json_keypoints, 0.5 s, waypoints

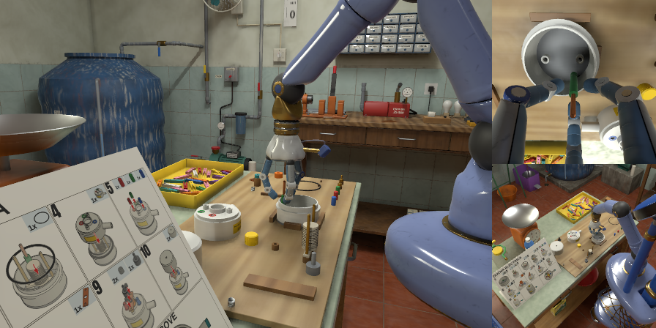R 471 84 82, 1 -1 -100, 19 98 -1, 30, tips 0 -23 146, 20 11 146, -20 12 146. Base. Camera 18 804 371, 60 -76 -25, -78 -62 1
{"arm": {"points": [469.7, 85.3, 202.2, 465.8, 59.8, 82.4, 475.3, 109.1, 82.1], "thumb": [0.0, -23.4, 146.5], "index": [19.8, 11.4, 146.3], "middle": [-19.9, 11.7, 146.5]}, "base": [0.0, 0.0, 0.000]}

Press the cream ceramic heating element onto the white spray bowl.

{"arm": {"points": [467.2, 86.7, 248.4, 459.7, 42.3, 128.6, 476.6, 129.4, 128.1], "thumb": [0.0, -44.4, 146.5], "index": [37.9, 21.8, 146.3], "middle": [-37.8, 21.9, 146.5]}, "base": [0.0, 0.3, 0.000]}
